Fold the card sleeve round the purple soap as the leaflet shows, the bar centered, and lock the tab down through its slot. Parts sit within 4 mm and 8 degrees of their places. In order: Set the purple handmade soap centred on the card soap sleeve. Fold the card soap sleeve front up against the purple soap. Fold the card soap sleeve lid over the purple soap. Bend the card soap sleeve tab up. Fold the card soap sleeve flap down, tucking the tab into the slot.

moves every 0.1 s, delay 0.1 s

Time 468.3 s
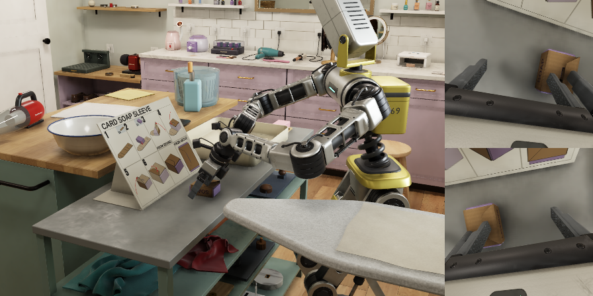C518 R493661676454586521537498593110e537616734 L481662638453586517537502593110e557613576

R499502498
R498502497
R499502497
L500503499
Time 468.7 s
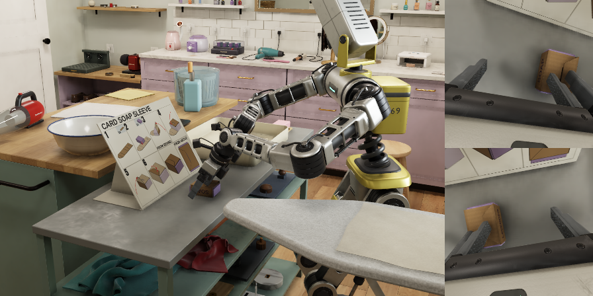C518 R493662675454586520537498593110e537616734 L481662638452586517537502593110e557613576

hold
hold
L500500499
L500496499
L500489497
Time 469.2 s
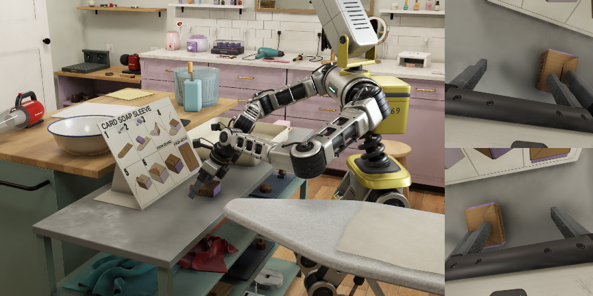C518 R493662675454586520537498593110e537616733 L482662638453586517537502593110e557613576

L501483495500500502500
L502481491501500504500
R499501500 L503481488502500506500
R499499501 L504480485503500507500
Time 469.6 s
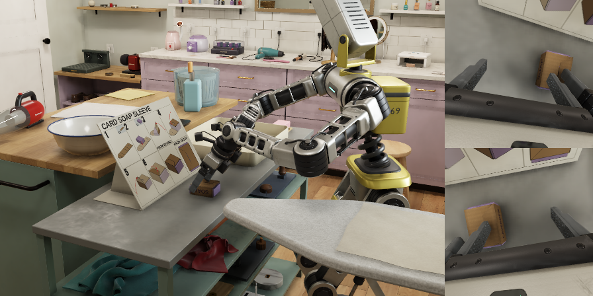C518 R493662675454586520537498593110e537616733 L482655635449584517537503593110e558611573

R498496502 L505480485503501507500
R498490503 L505480485503501507500
R502484505501500502500 L505481486503500507500
R511479507502500505500 L503485489502500506500
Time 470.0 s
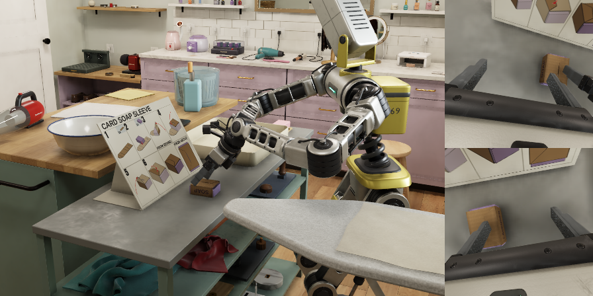C518 R493658676453586521537498593110e536614734 L485645628440577522537503593110e568608564

R520475509503500508500e497490510 L502490492501500504500
R526473510504500509500e494481510 L501495496
R527473511504500510500e493475507
R523478509504500508500e493473504
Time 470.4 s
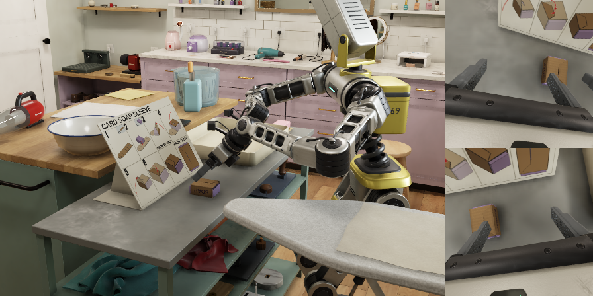C518 R503647680442578524537498593110e534607739 L485643626437574523537503593110e570607562

R516484506503500505500e495478501
R508492503502500502500e497487500
R503498501
hold
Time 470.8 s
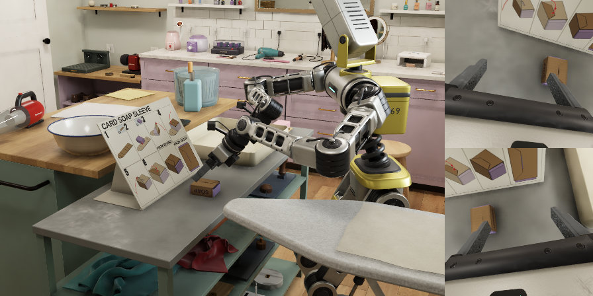C518 R507642682438574526537497593110e533601739 L485643626437574523537503593110e570607562

R500500500
hold
hold
hold
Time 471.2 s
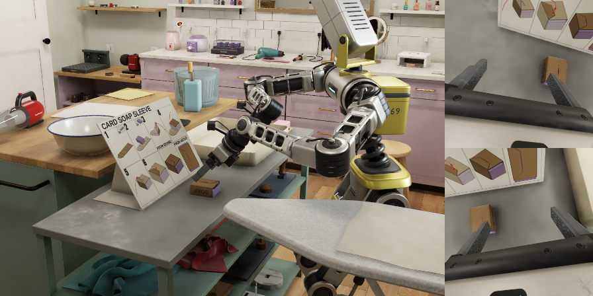C518 R507643682439574527537497593110e533601739 L485643626437574523537503593110e570607562

hold
hold
hold
hold
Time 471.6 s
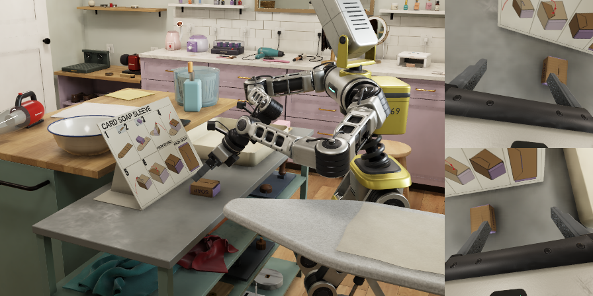C518 R507643682439574527537497593110e533601739 L485643626437574523537503593110e570607562

done
